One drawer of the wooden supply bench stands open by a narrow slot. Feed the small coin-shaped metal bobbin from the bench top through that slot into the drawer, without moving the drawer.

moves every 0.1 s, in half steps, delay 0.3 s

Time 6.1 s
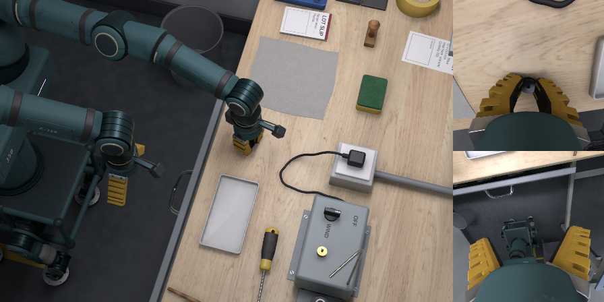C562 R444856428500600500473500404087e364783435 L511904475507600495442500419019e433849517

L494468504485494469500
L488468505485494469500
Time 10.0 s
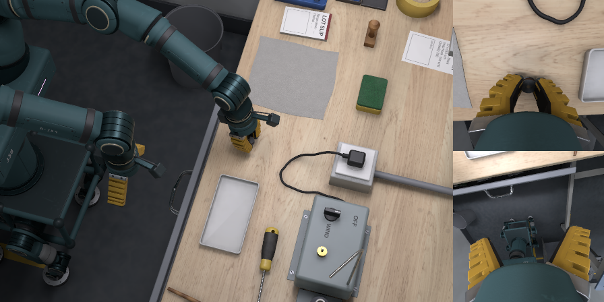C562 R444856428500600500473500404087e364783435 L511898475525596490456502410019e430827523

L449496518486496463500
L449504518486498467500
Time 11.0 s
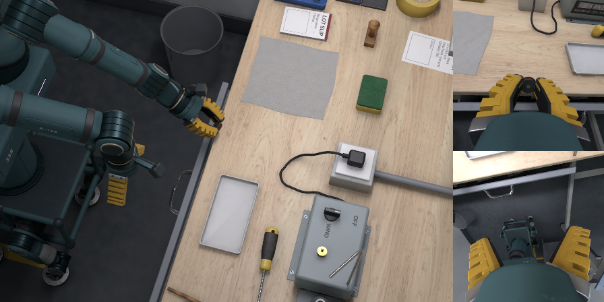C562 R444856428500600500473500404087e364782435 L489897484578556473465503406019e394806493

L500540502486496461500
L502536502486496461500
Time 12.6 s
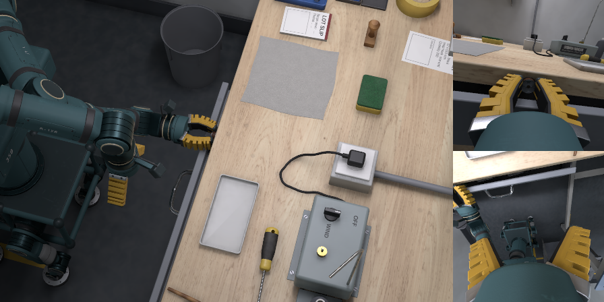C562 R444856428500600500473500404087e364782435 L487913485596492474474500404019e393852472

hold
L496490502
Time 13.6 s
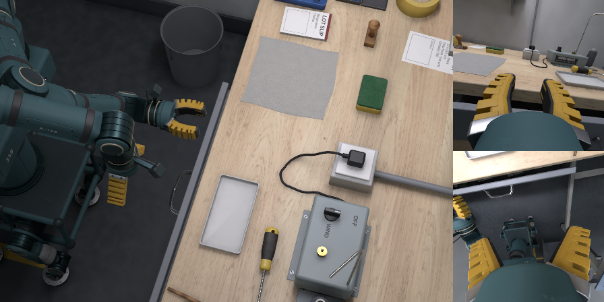C562 R444856428500600500473500404087e364782435 L478897488596492474474500403043e385838471

hold
hold
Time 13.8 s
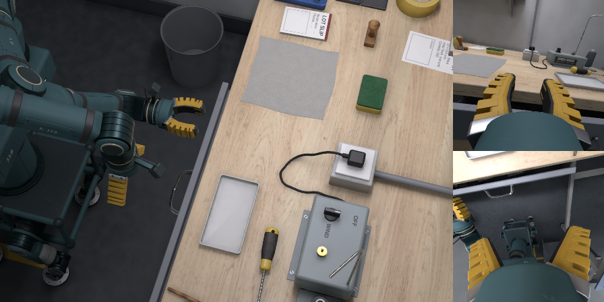C562 R444856428500600500473500404087e364783435 L478896488596492474474500403043e384837470

hold
hold
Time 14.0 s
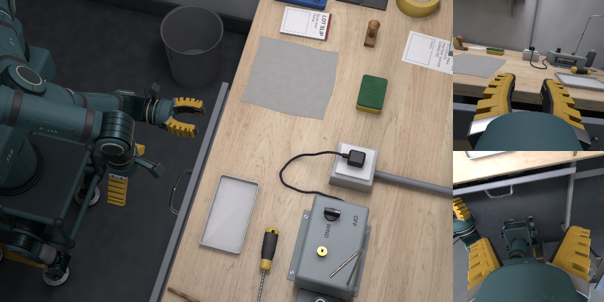C562 R444856428500600500473500404087e364783435 L478896488596492474474500403043e384837470

hold
hold
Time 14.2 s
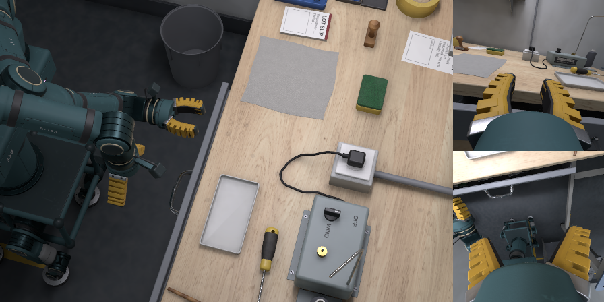C562 R444856428500600500473500404087e364783435 L478896488596492474474500403043e384837470

hold
hold
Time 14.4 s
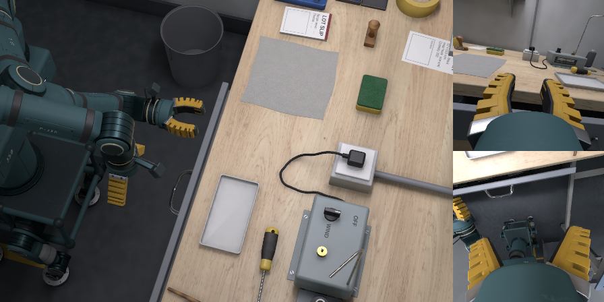C562 R444856428500600500473500404087e364783435 L478896488596492474474500403043e384837470

hold
hold
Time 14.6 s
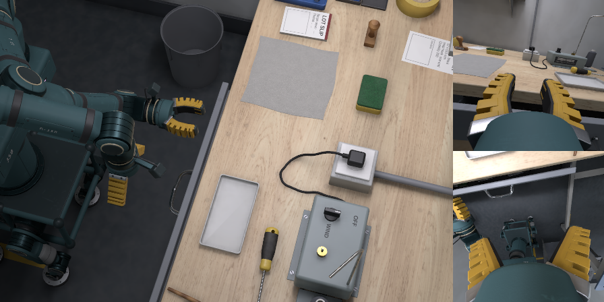C562 R444856428500600500473500404087e364783435 L478896488596492474474500403043e384837470

done
